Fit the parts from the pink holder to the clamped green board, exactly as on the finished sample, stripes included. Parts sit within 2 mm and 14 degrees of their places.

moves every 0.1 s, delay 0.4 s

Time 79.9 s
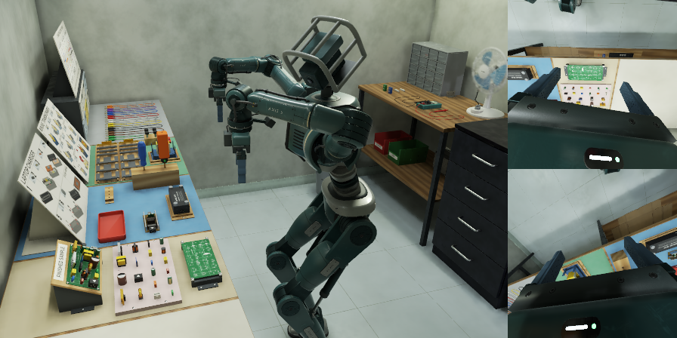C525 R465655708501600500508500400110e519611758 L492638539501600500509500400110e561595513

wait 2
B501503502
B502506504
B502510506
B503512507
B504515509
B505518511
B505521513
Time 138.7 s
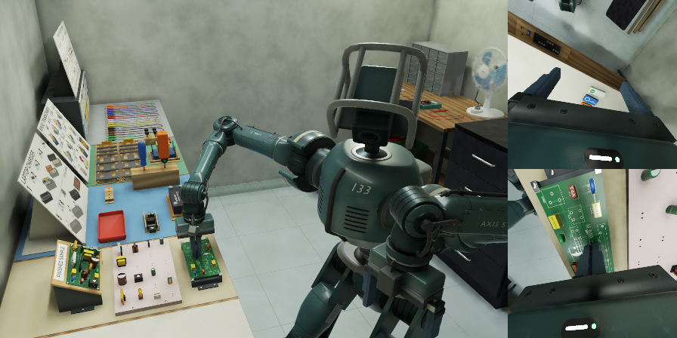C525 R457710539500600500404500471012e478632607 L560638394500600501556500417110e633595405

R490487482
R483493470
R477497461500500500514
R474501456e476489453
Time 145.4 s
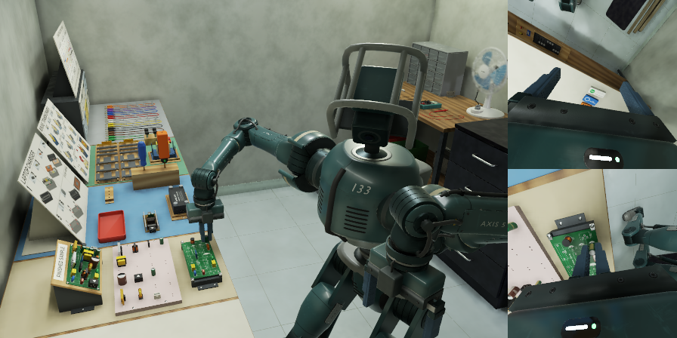C525 R463708556500600501596499530012e494638622 L560638394500600501556500417110e633595405

R500501500
R500502500500500500510
R500502500500500500505
hold
hold
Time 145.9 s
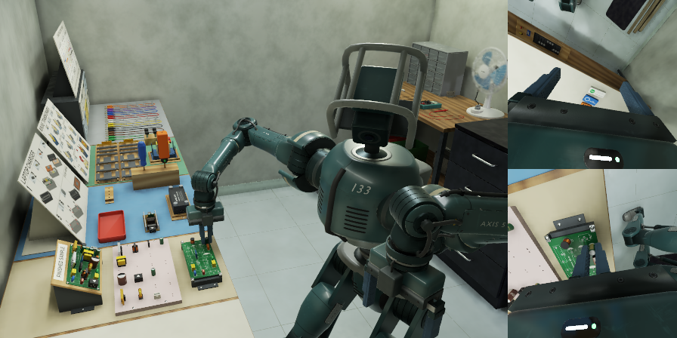C525 R463709556500600500596499530012e494638622 L560638394500600501556500417110e633595405

R500499500
R500496500
R500491500
R500487500
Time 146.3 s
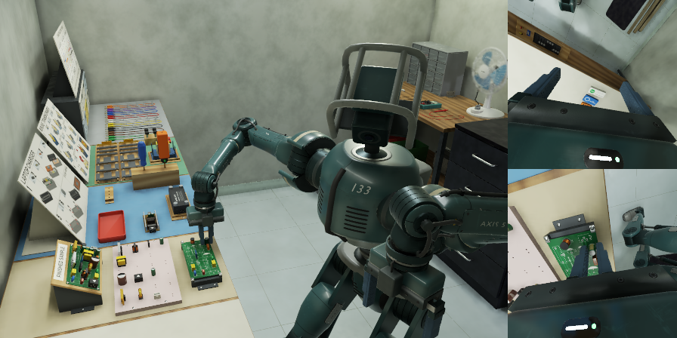C525 R463710556500600500596499529017e494638622 L560638394500600501556500417110e633595405

R499485499
R493486493
R486490487
R476493478
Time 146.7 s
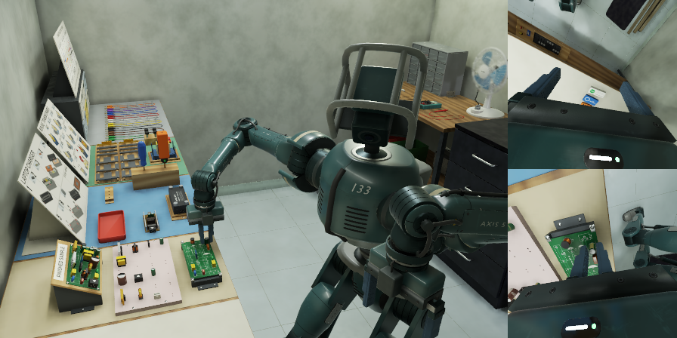C525 R463707556500600500596500529017e495638623 L560638394500600501556500417110e633595405

R469495472500500500517
R464498467
R462500466e467483460
R462501465
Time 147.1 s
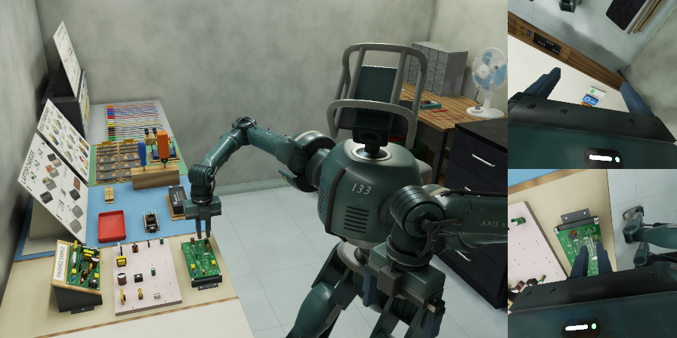C525 R459702552500600500596500530017e489636618 L560638394500600501556500417110e633595405

R462501466
R463504466
R462504466
R463506466
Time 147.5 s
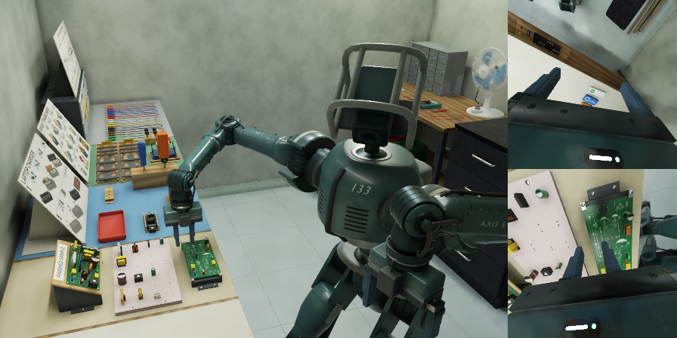C525 R444702539501600501596499529034e475629602 L560638394500600501556500417110e633595405

R465508469
R472512475
R480513482
R489512491
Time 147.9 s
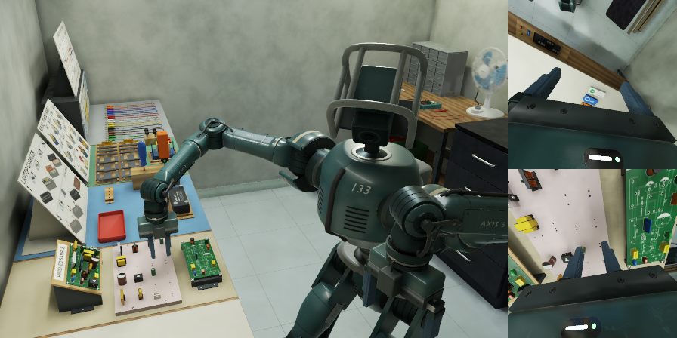C525 R428703525501600501596499530034e465629584 L560638394500600501556500417110e633595405

R496509498
R500505501
hold
R500501500
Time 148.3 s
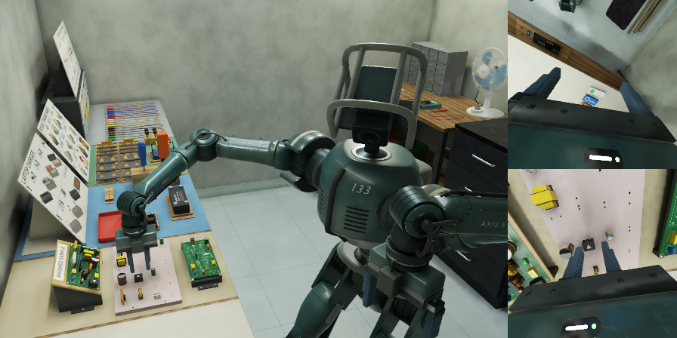C525 R417708515500600501596499530034e462632571 L560639394500600501556500417110e633595405

hold
hold
hold
R500505500
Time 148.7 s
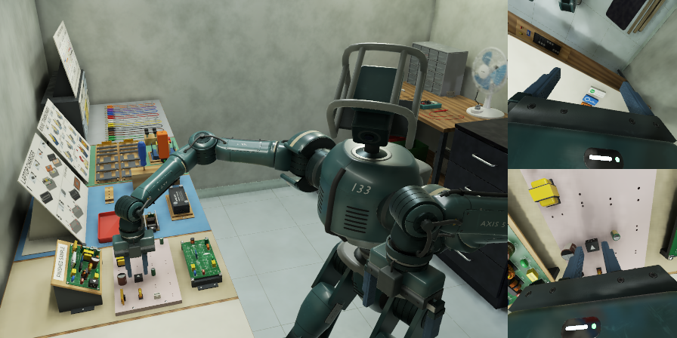C525 R417710515500600500596500530034e462632571 L560638394500600501556500417110e633595405

R500510500
R500511500
R500507500
hold
R500501500
R500500500500500500481
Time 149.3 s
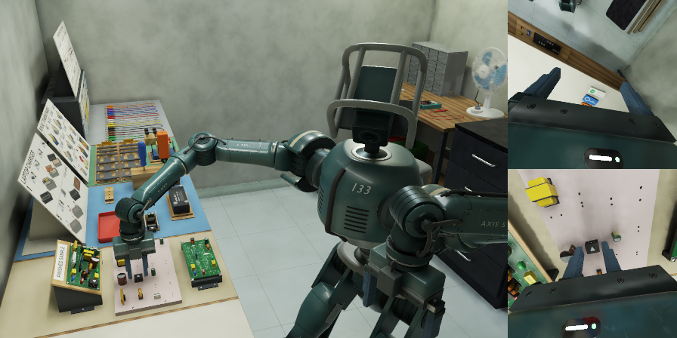C525 R417712515500600500596500530034e462634570 L560638394500600501556500417110e633595405

hold
hold
hold
hold
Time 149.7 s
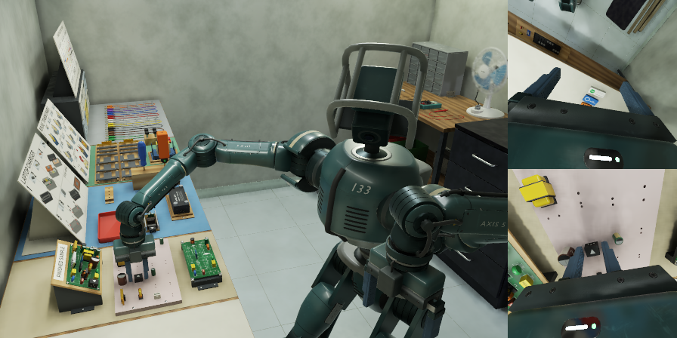C525 R417714515500600500596500530032e462634570 L560638394500600501556500417110e633595405

hold
R500493500
R501486500500499500500
R505482501500491500500
R511483502501481500500e502487508
R519486502501469500500e503490513
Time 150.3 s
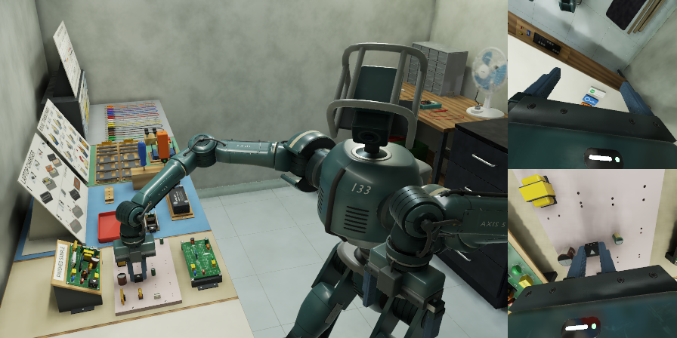C525 R417714515500600501596500530023e462634571 L560638394500600501556500417110e633595405

R525488502500460500500e504492517
R528490503500454500500
R529491504500451500500
R530493504500450499500
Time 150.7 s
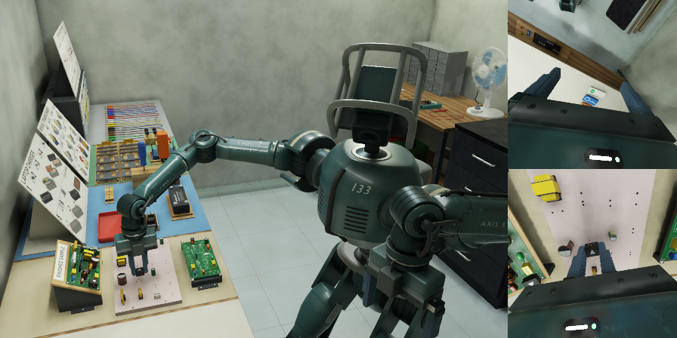C525 R421706516500600501585500553023e463630574 L560639394500600501556500417110e633595405

R530495503500450499500
R530496503500450500500
R530497503500450500500e505496513
R530497503500451500500
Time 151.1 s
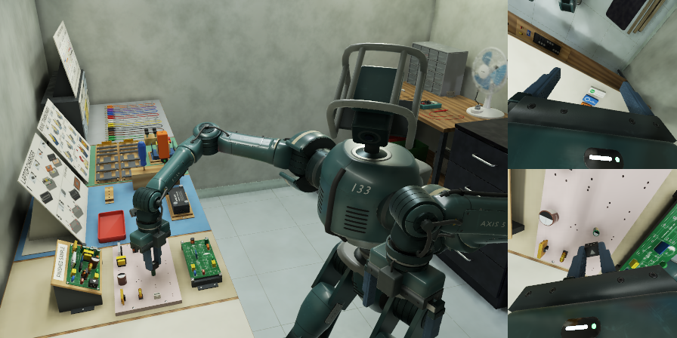C525 R432702517499600500540500591023e465628583 L560638394500600501556500417110e633595405

R530498503501451500500
R529499503501450500500
R529500503500450499500
R530502504500450499500
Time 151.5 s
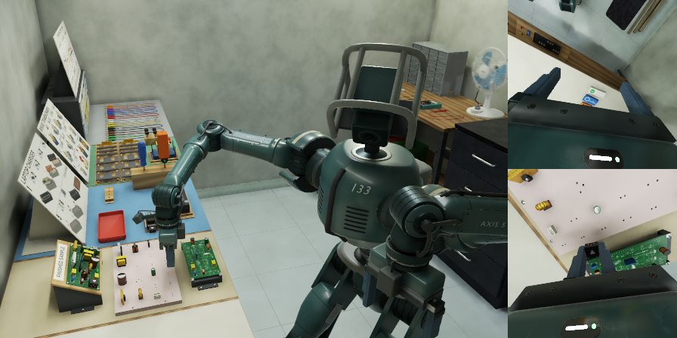C525 R444701518499600500470500595023e467627588 L560638394500600501556500417110e633595405

R530503504500451500500e503500505
R529505503501452500500e502498505
R527506503501455499500e501500503
R522509502500463499500e500503500
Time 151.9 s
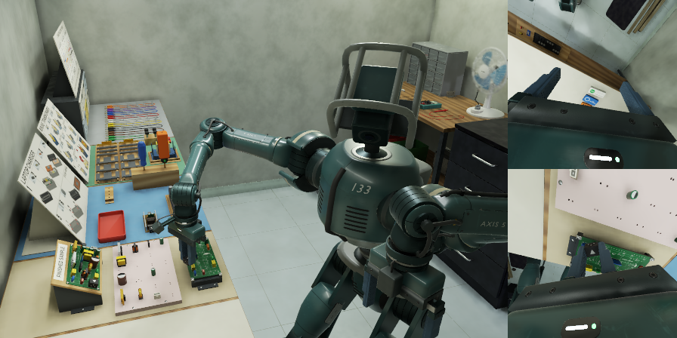C525 R458701519500600499410500544023e469629592 L560639394500600501556500417110e633595405

R516510502500473500500
R509510501500486500500
R503507500
R500504500
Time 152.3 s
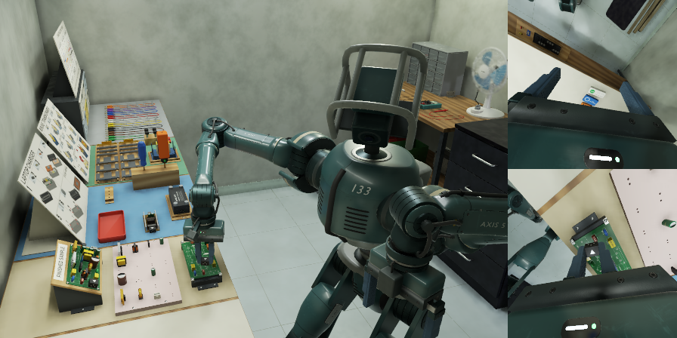C525 R469703520500600500401500483023e470629593 L560638394500600501556500417110e633595405

R499502500
R499501500500500500500
hold
hold
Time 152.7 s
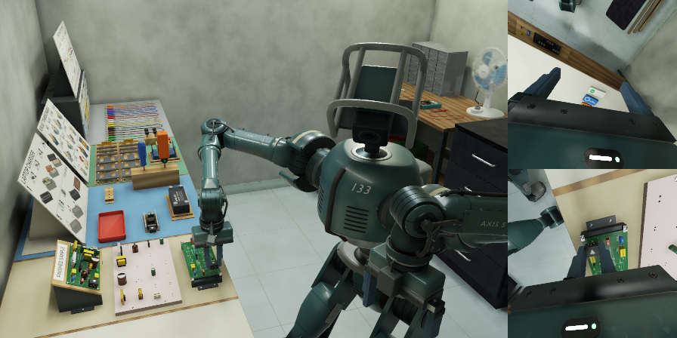C525 R472706520501600500404500471023e469630593 L560639394500600501556500417110e633595405

R500500500
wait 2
R500504500
R500507500
R500508500
R500506500
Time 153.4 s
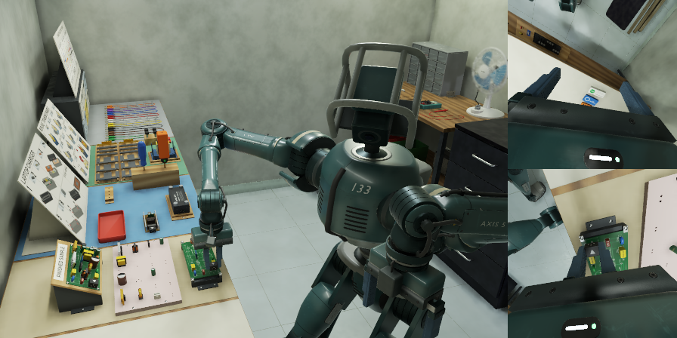C525 R472706521501600500404500471023e469630593 L560638394500600501556500417110e633595405

hold
R500501500
hold
hold
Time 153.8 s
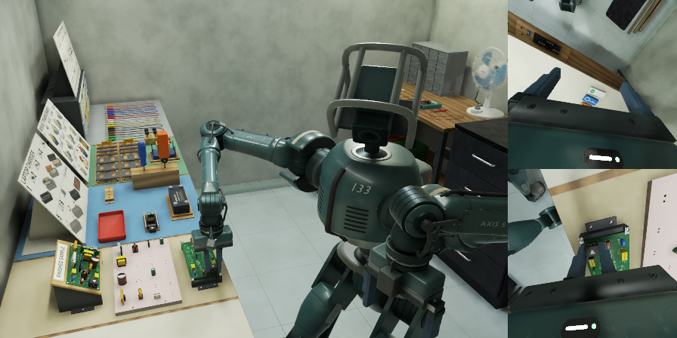C525 R472709520501600500404501471023e469631592 L560638394500600501556500417110e633595405

R500501500
R500502500500500500510
R500502500500500500504
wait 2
R500499500
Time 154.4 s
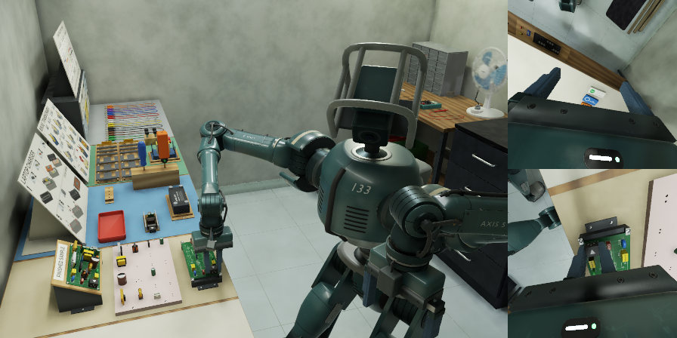C525 R472710520501600500404500471026e469631592 L560638394500600501556500417110e633595405

R500491500
R499484500
R490483500
R478488500
R463493500
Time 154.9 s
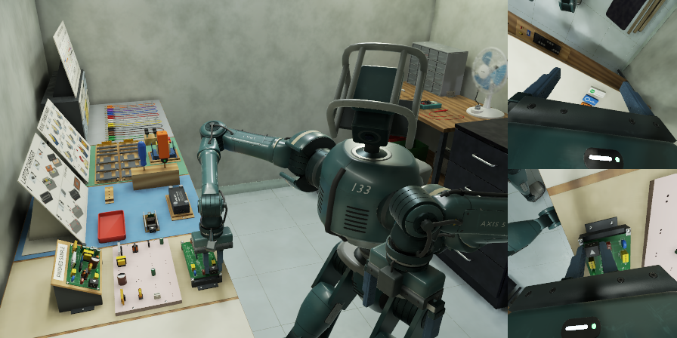C525 R472709520501600500404501471027e469631592 L560639394500600501556500417110e633595405

R453496501500500500494
R446499501e496497490
R444501500
R444502500
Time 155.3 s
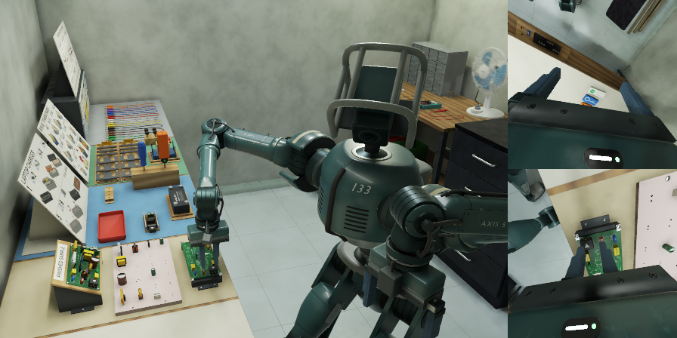C525 R463703520501600500404500471027e469629593 L560638394500600501556500417110e633595405

R448504501
R458506500
R470509500
R484509500
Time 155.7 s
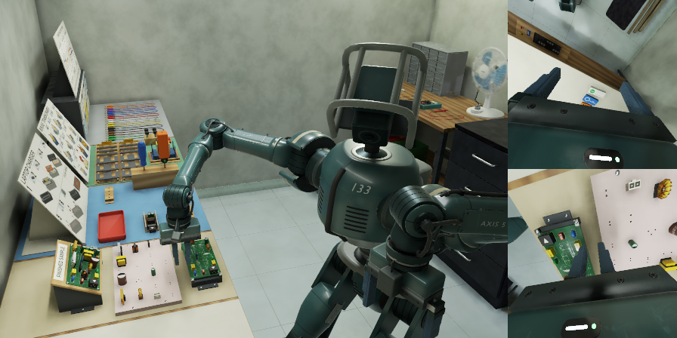C525 R443703521501600500404501471021e467629589 L560639394500600501556500417110e633595405

R494508500
R499505499
hold
R500501500
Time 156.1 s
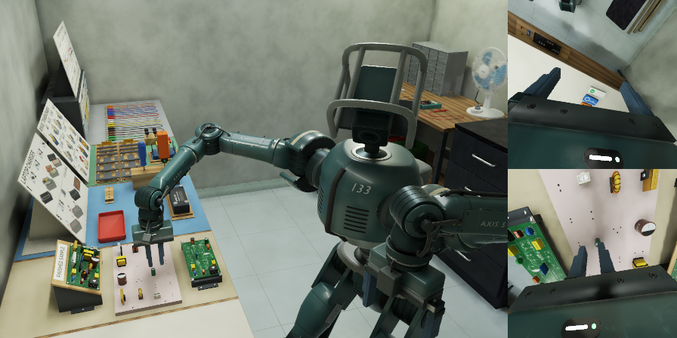C525 R427707522501600500404501471021e465631583 L560639394500600501556500417110e633595405

hold
hold
R500507500
R501513500
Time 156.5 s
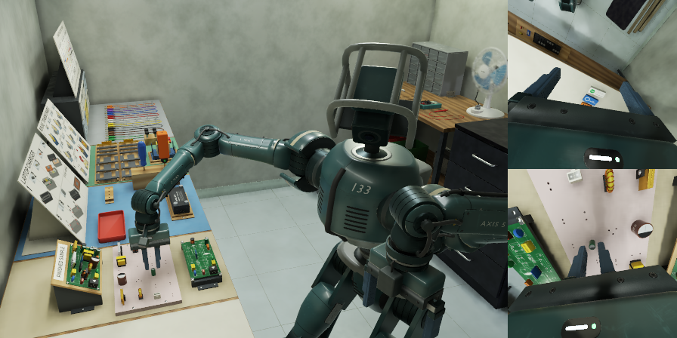C525 R427708521500600500404500470021e465631583 L560638394500600501556500417110e633595405

R501514500
R500509500
R500505500
hold
hold
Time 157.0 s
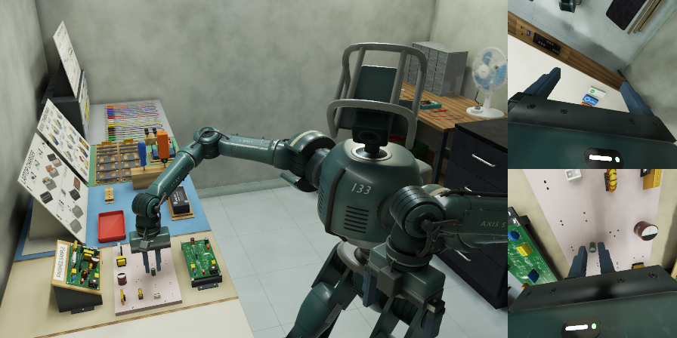C525 R427712521500600500404500470021e465633582 L560638394500600501556500417110e633595405

R500500500500500500485
hold
hold
hold
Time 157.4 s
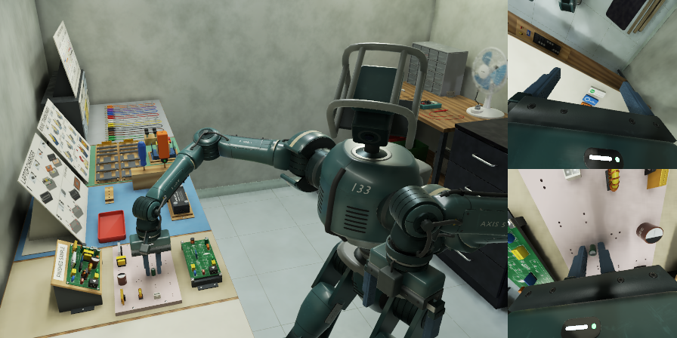C525 R427713521500600500404500470021e465634582 L560638394500600501556500417110e633595405

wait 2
R500494500
R501487502
R506480508
R513479516
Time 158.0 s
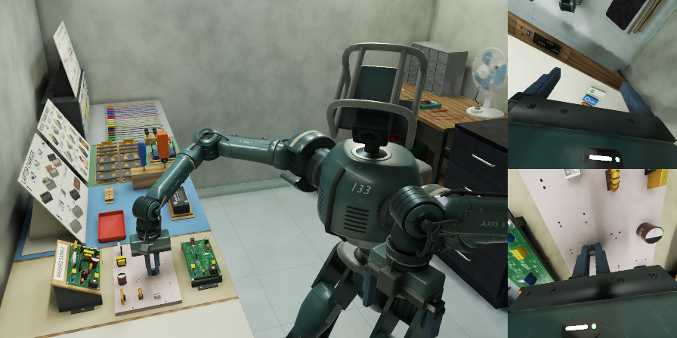C525 R427713521500600500404500470012e465634582 L560638394500600501556500417110e633595405

R520481525
R527486533e519495540
R531491539e524498544
R533494540
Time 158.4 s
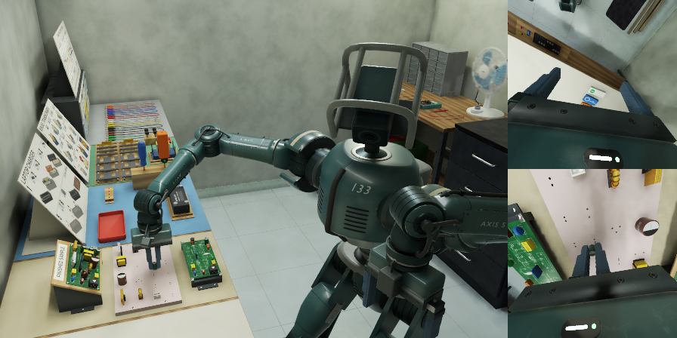C525 R429706524500600500404500470012e467631587 L560639394500600501556500417110e633595405

R532498540
R530501538
R524506530
R518511521
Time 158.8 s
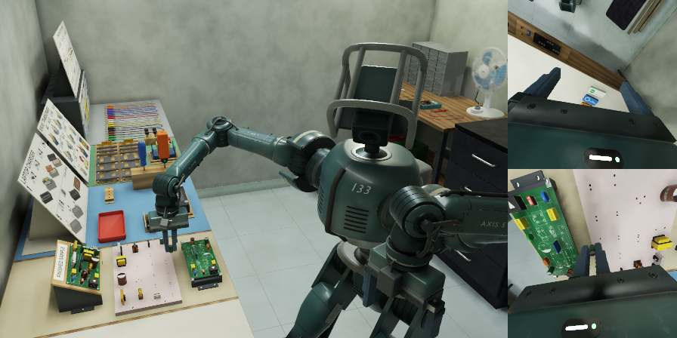C525 R442702539500600499404500471012e476631605 L560638394500600501556500417110e633595405

R510512511
R503509504
hold
R499502500
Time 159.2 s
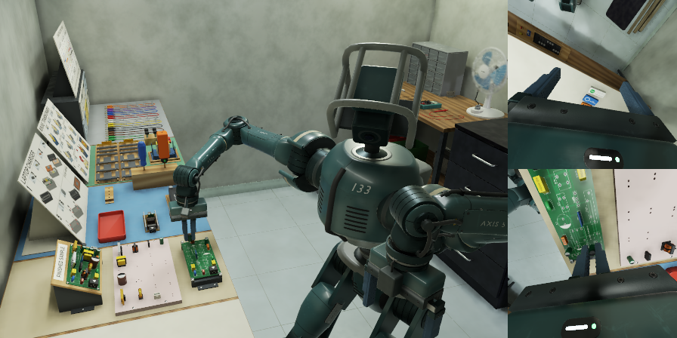C525 R452704552500600499404500470012e488635617 L560638394500600501556500417110e633595405

R500501500
hold
hold
R500504500
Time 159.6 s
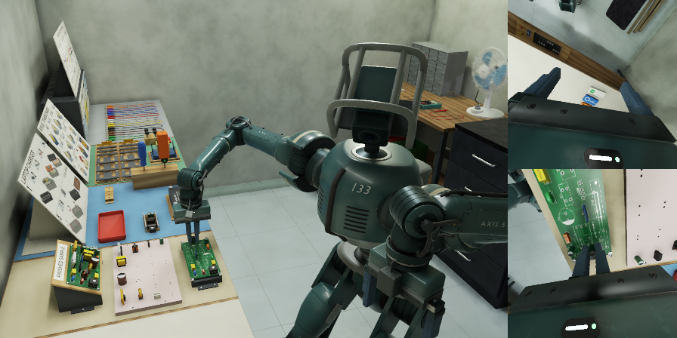C525 R453706553500600500404500470012e488636617 L560638394500600501556500417110e633595405

R500507500
R500508500
R500506500
hold
hold
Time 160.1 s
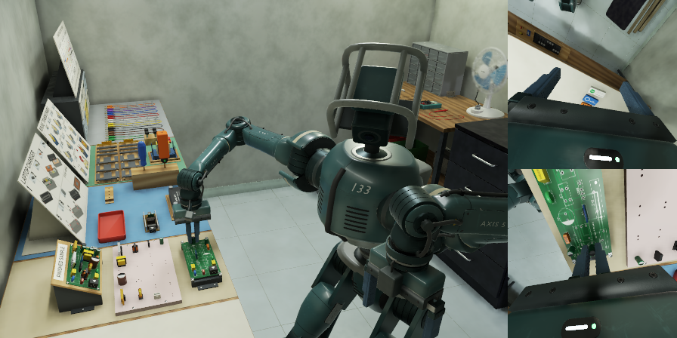C525 R453707553501600500404500470012e488636617 L560638394500600501556500417110e633595405

hold
R500502500
R500503500500500500510
R500502500500500500505
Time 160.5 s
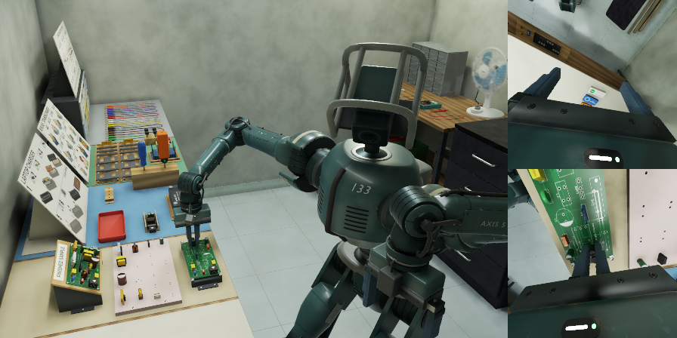C525 R453709553500600500404500470012e488636617 L560638394500600501556500417110e633595405

R500500500
R500495500
R500491500
R500488500
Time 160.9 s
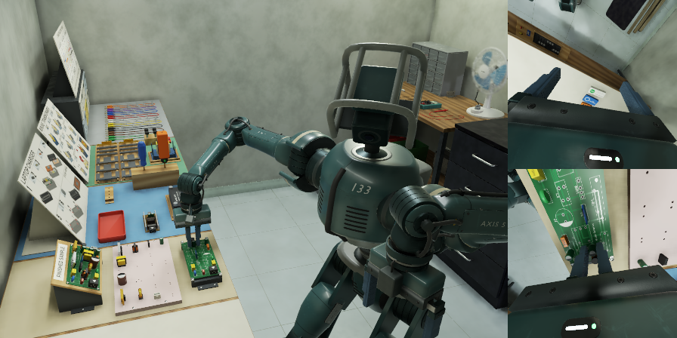C525 R453710553501600500404500470021e488636617 L560638394500600501556500417110e633595405

R499486500500501500500
R495487501500508500500
R489490504500518500500
R482493506500529500500
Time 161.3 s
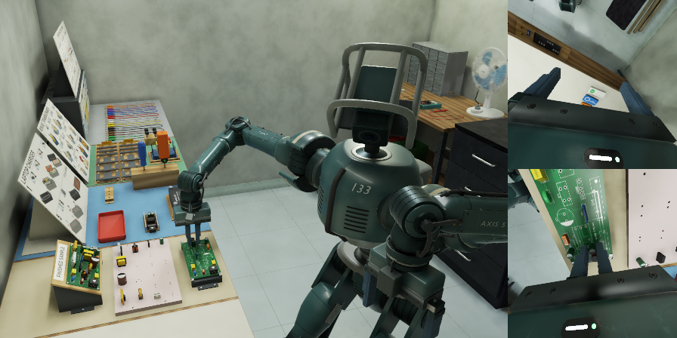C525 R453706553500600500404500470017e488636618 L560638394500600501556500417110e633595405

R477496507500537500505
R474499508500543500500
R472500508500545500500
R472501508500546500500
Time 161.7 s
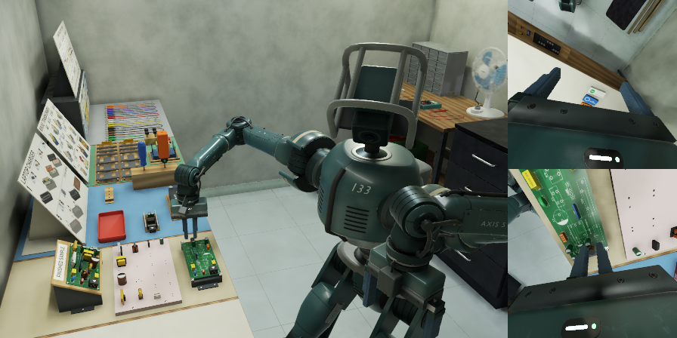C525 R448702555500600500400500501017e488636617 L560638394500600501556500417110e633595405

R472502508500546500500e492496491
R473504508500544500500e492495490
R474505508500541500500e491495489
R479508506500534500500
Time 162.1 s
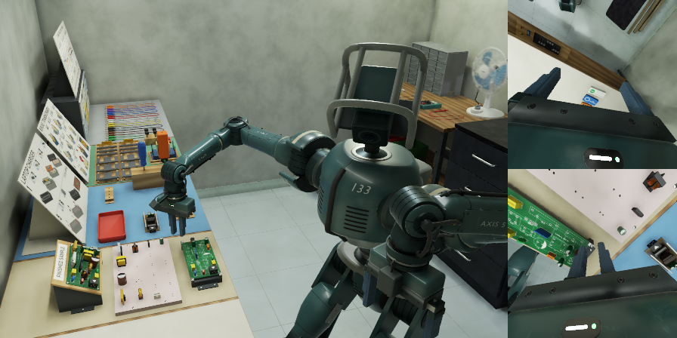C525 R436702558500600500421500561022e485635615 L560638394500600501556500417110e633595405

R485510505501525501500
R493510503501513501500
R498507501
R500504500
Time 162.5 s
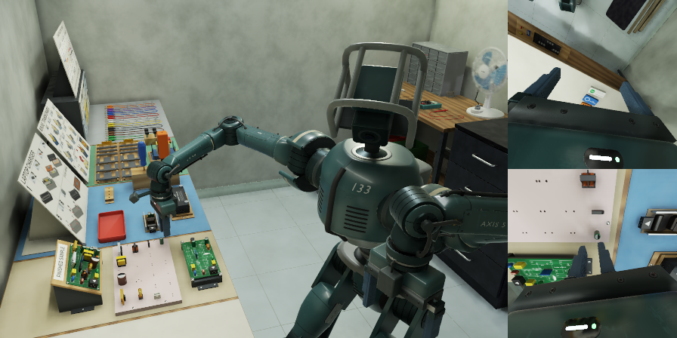C525 R427705561501600500460501592022e481633611 L560639394500600501556500417110e633595405

R500503500
hold
hold
hold
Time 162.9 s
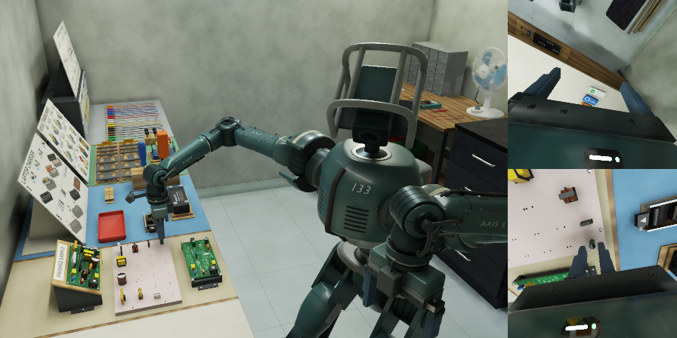C525 R425708562500600501471499596022e480634610 L560638394500600501556500417110e633595405

R500507500
R500513500
R500514500
R500509500
R500504500
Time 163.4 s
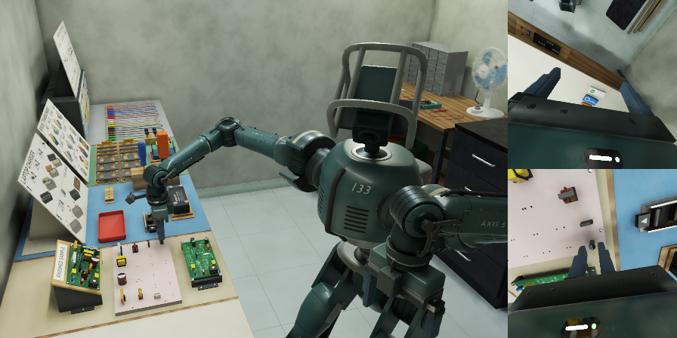C525 R425709562500600501470499596022e480634609 L560638394500600501556500417110e633595405

hold
R500500500
R500500500500500500485
hold
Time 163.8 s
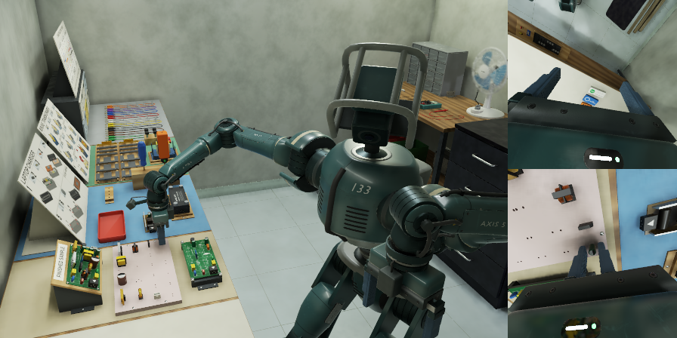C525 R425713562500600501470499596022e479634609 L560638394500600501556500417110e633595405

hold
hold
hold
hold
hold
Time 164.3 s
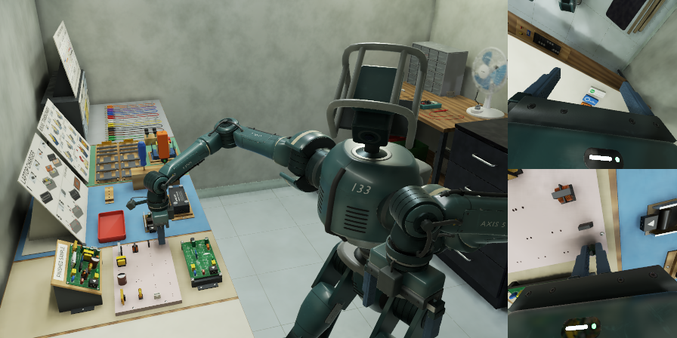C525 R425713562500600501470499596012e479634609 L560638394500600501556500417110e633595405

hold
R500494500
R502487500
R510478498
R521473496
R535475492
R548482490
R554490489
